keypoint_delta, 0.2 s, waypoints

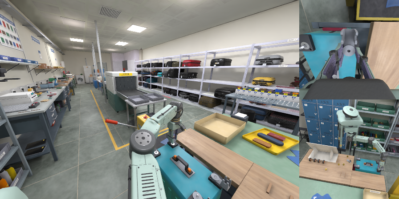R 169 477 610, 0 100 0, 84 -1 55, 33. Base. Head 37 17. Camera 535, 0 29 96, 100 0 0

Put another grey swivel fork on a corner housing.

R494513496516501511498498499 B500500500
